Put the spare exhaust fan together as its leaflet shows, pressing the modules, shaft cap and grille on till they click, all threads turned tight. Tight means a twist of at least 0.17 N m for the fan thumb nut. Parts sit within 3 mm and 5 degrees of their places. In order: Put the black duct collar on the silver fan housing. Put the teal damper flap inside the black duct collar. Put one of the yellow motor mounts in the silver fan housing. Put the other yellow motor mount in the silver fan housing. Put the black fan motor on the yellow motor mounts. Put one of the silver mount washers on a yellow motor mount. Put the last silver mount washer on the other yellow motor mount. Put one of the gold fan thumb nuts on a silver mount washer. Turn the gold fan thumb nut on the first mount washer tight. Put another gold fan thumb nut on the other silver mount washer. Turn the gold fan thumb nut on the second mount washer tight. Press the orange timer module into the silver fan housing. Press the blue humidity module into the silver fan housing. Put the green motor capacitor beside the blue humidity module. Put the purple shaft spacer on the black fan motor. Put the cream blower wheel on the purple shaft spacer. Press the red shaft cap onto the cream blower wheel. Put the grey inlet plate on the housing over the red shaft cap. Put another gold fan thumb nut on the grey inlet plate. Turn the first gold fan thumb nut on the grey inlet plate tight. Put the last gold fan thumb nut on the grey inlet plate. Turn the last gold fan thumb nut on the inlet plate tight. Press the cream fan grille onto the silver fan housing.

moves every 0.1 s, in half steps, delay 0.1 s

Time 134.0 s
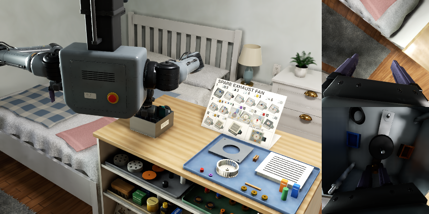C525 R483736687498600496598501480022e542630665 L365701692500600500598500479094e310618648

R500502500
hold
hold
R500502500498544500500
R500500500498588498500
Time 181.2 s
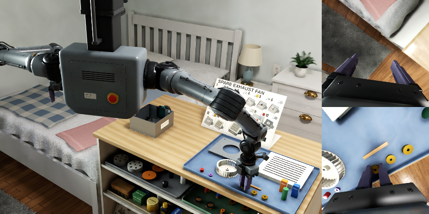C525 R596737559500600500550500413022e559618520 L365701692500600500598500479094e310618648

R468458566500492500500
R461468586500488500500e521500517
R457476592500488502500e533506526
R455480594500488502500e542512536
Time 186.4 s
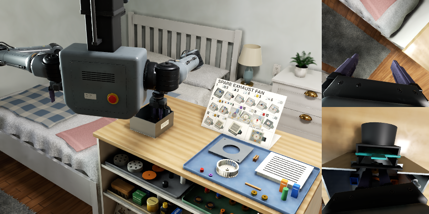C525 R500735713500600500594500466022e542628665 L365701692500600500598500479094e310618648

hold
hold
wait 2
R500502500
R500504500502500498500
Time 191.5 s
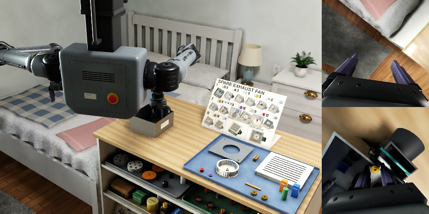C525 R500736713502600502592498540030e538621667 L365701692500600500598500479094e310618648

R500500500498398498500e498496502
R500500500498398498500e500500500
R500500500498398498500e502504500
R500500502498398498500e500500500 Le500500502
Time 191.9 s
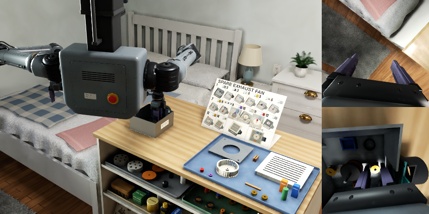C525 R500736713502600502537498593030e538621667 L365701692500600500598500479094e310618648

R500502500498398498500e500502500
R500500500500404498500
R500500498500440498500
R500498502500478500500
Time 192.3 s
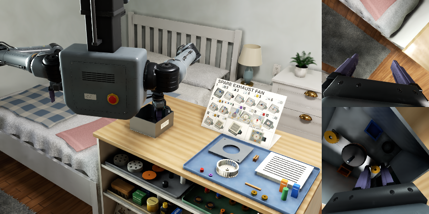C525 R500737713502600502467498594030e537620667 L365701692500600500598500479094e310618648

R500500500
R500500500500502500470
R500500500
hold
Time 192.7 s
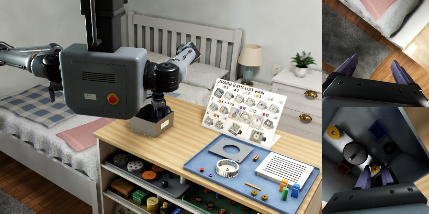C525 R500737713502600502463498593030e537619668 L365701692500600500598500479094e310618648

hold
hold
hold
R500500500500506500500
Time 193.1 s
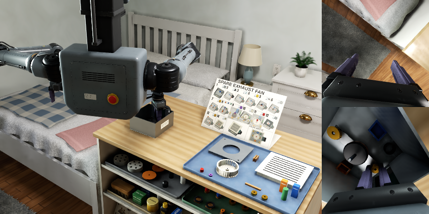C525 R500737713502600502463499593022e537619668 L365701692500600500598500479094e310618648

R500500500500544502500
R500500500502582502500
R500500500502600502500
R500502502502602504500
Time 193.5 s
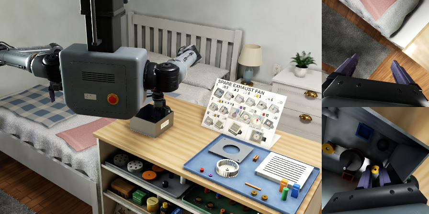C525 R500737713502600502504498600022e538622667 L365701692500600500598500479094e310618648

R500502502504602504500
R500502502504602502500
R500502502502604502500
R500502502502604502500
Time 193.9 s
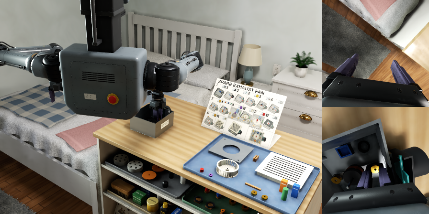C525 R500737713502600501574498568022e542629665 L365701692500600500598500479094e310618648

R500502502504602502500
R500502502504602502500
R500502502504602502500
R500502502502604502500
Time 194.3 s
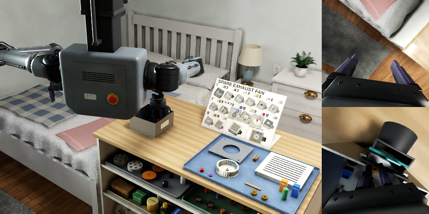C525 R500737713502600501600498496022e544636663 L365701692500600500598500479094e310618648

R500502502502604504500
R500502502504602504500
R500502502504602502500e504514492
R502502502502602502500e500500498
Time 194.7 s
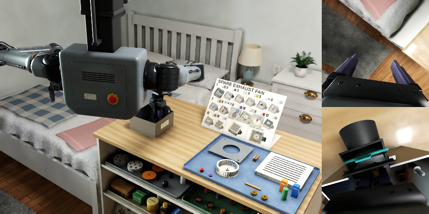C525 R500737713502600502568500426022e545642661 L365701692500600500598500479094e310618648

R502502502502602504500e502500498
R502502502504604504500e504502498
R502502502504604502500e504502498
R502502500502604502500e502498500
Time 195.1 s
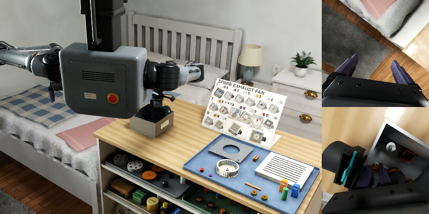C525 R500737713501600501496501400022e545642661 L365701692500600500598500479094e310617648

R502502500504602502500
R502502500504602502500e502500500
R502502500502602502500e500494502
R502502500502594502500e500496502
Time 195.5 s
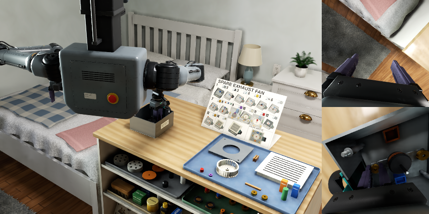C525 R500737713501600502426502432022e545642661 L365701692500600500598500479094e310618648

R502500500502560502500
hold
R500500500500504500500
hold
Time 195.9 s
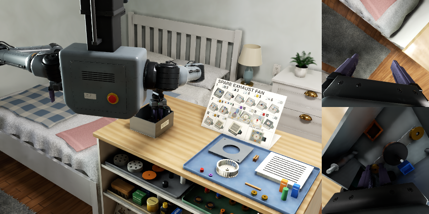C525 R500737713501600502407502463022e545642661 L365701692500600500598500479094e310618648

hold
R502500500500498500510
R502500500500498500508
hold
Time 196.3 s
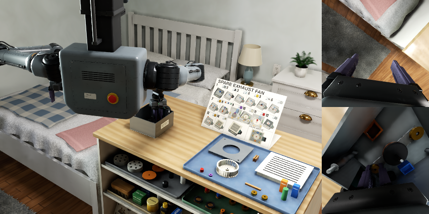C525 R500737713501600502407502463022e545642661 L365701692500600500598500479094e310618648

hold
R500500500500494500500
R498500500500456498500
R498500500500418498500
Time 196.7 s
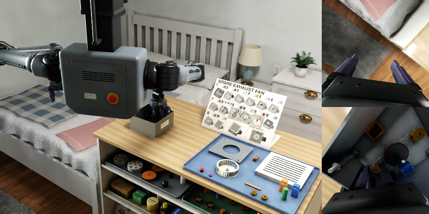C525 R501737713501600502410502457030e545642661 L365701692500600500598500479094e310618648

R498498500498400498500
R500498500498398498500e493468512
R500500500498398498500
R500500500498398498500
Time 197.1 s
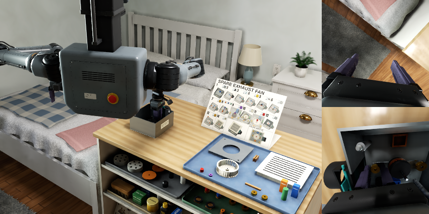C525 R500737713501600502463502407030e544637663 L365701692500600500598500479094e310618648

R500500500500396498500
R500500500500396498500
R500500500498398496500
R500498502498398496500e483470511
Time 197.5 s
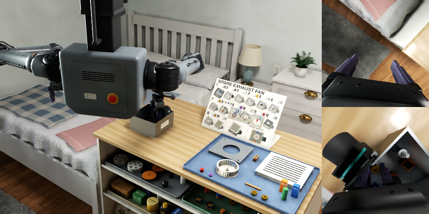C525 R500737713501600502540501408030e543631664 L365701692500600500598500479094e310618648

R500500500498398498500
R500500500498398498500
R500500500500398498500e486468507
R500500500500396498500
